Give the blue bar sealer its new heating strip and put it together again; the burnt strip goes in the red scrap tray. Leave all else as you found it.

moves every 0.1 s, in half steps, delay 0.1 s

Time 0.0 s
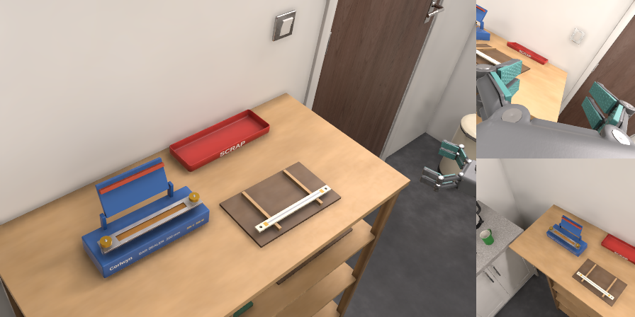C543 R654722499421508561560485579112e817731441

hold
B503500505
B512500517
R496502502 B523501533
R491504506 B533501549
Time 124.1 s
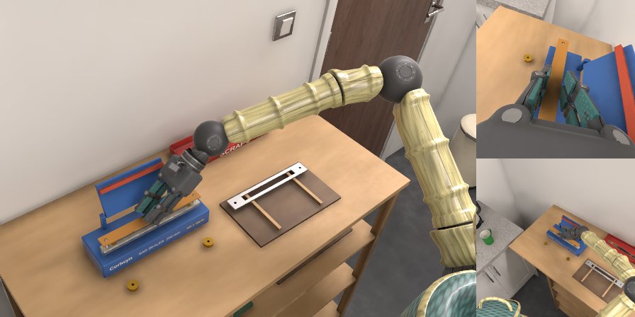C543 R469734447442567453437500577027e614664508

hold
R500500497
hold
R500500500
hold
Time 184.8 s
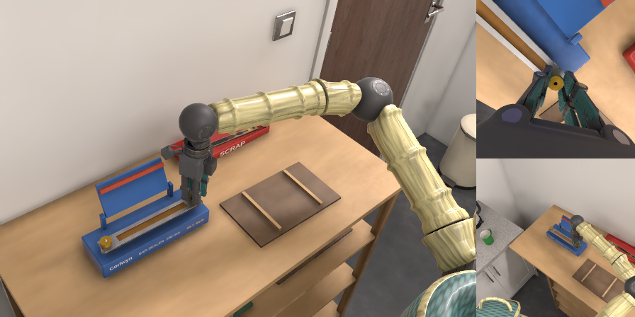C543 R494736468500600500538500593023e605686516

R500504497499516502500
R500502497499534502500
R500502497500564500500e503486495
R500502497500592500500
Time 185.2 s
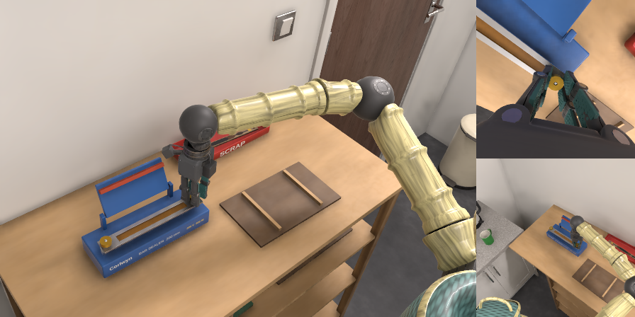C543 R494737468500600500555500584023e605685515

R500502497499604502500e507474490
R500502497499608502500
R500502497499606502500e505470486
R500502497500606500500
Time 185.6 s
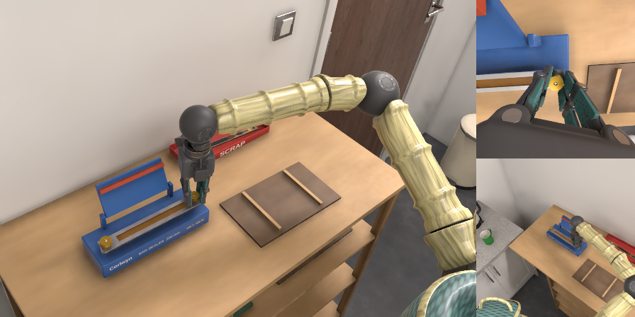C543 R494737468500600500597500522023e606680513

R500502497497608500500e505470486
R500502497499608502500e505472486
R500502497499606502500
R500500497500606500500e505464479
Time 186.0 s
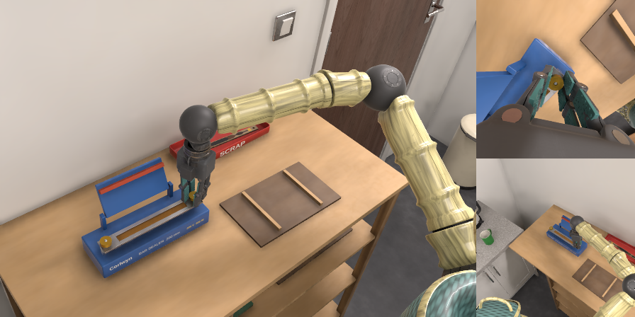C543 R494737468500600500584500446023e607673510

R500500497498608499500
R500500497497612500500e505462476
R500500497500612500500
R500500497500610500500e502460470
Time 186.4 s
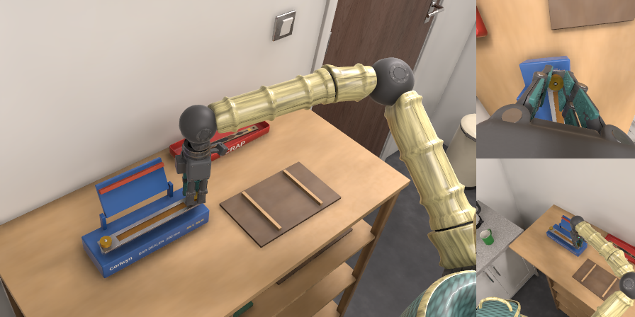C543 R494737468500600500518500402023e608665505

R500500497499610502500
R500500497499612502500e500458466
R500500497500612500500
R500500497497612500500e499456457
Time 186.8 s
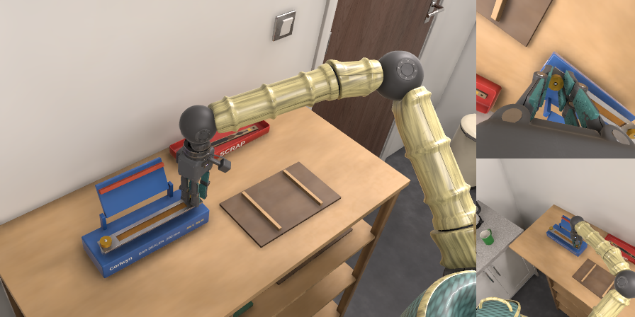C543 R494737468500600500440500420023e609655498

R500500497499612502500e499458457
R500500497500612500500
R501500496500612500500e495454445
R499500494499612502500
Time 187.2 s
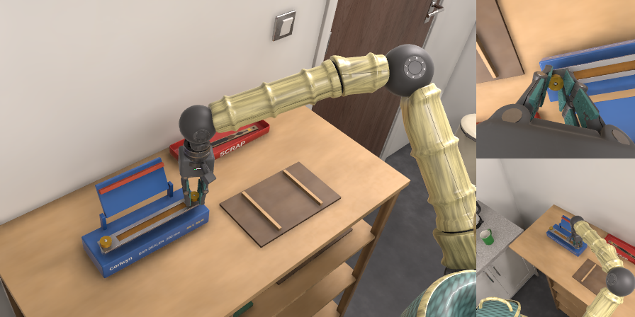C543 R494738468500600500400500491023e608646487

R501500496499612502500e491456437
R501500496500612500500
R500500497500594500500e487466439
R498500496500564500500
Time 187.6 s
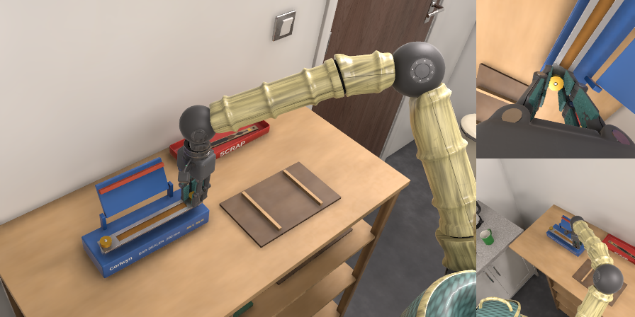C543 R494738468500600500426500567023e607636474

R500500497500536500500
R500500497500514500500
hold
hold
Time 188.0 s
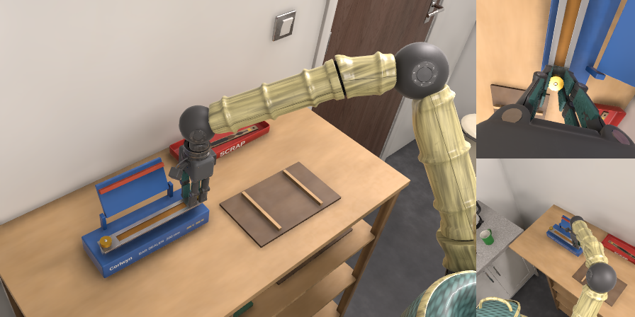C543 R494738468500600500444500583023e606633467

R500500497500484500513
R500500497500464500500
R500500497500434500500e509526549
R500500500500410500500
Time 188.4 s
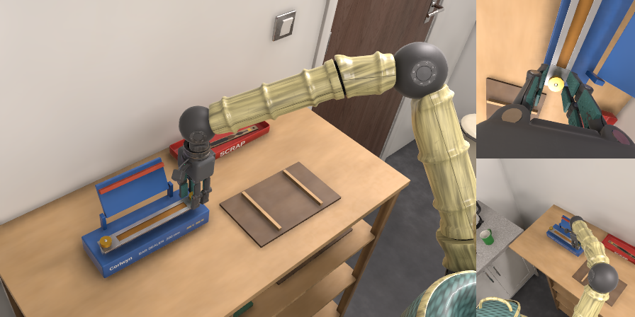C543 R494738468500600500430500571036e606634469

R500500503500396500500e511542570
R500498500500396500500e509544566
R500498500501394498500e507546562
R500500500501396498500
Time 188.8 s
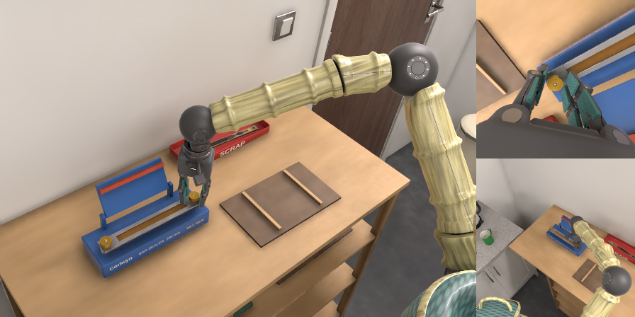C543 R494737468500600500400500503036e608642483

R500500500500396500500e503546551
R500500497500396500500
R500500500500396500500e501544543
R500500500501396498500e500546542
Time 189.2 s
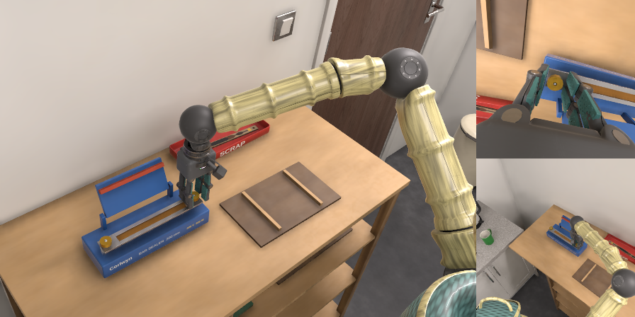C543 R494737468500600500427500432036e609651494

R500502500501396498500
R500502500500396500500e498542533
R500500497500396500500
R500500500500396500500e496542529
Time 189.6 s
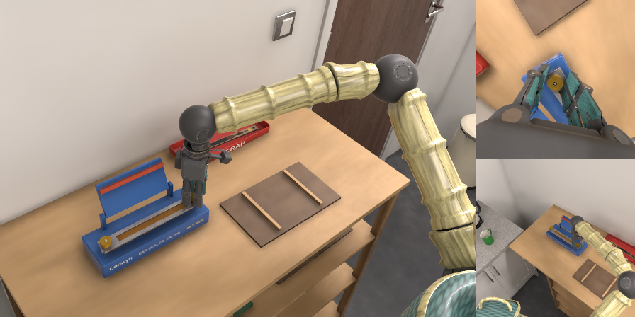C543 R494737468500600500496500400036e609661502

R500500500500396500500
R500500500502396501500e496540526
R500500497502396501500
R501500498501396498500e493538520
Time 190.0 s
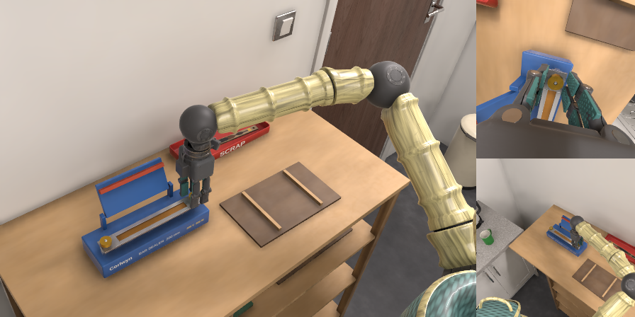C543 R494737468500600500567500426036e608669507

R500500500501396498500
R500502500500394500500e494536518
R498500499500396500500
R500500497500396500500e494534515
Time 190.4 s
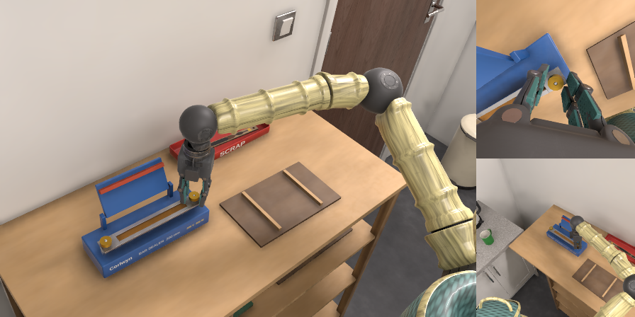C543 R494737468500600500600500495036e607676511

R500500500502396501500
R500500500502396501500e495532514
R501500498501396498500
R500500497501400498500e489530509
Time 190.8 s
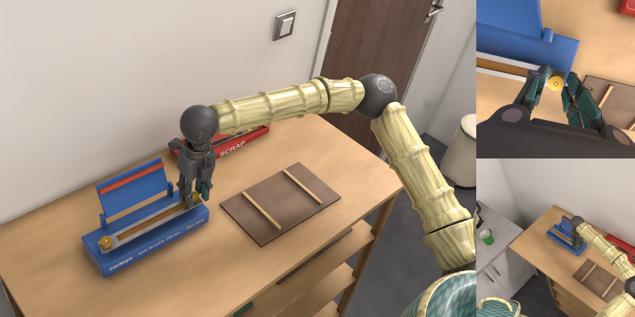C543 R494737468500600500575500566036e606683514

R498500499500422500500
R500500500500454500480
R500500500500492500500
R500500497500526500500
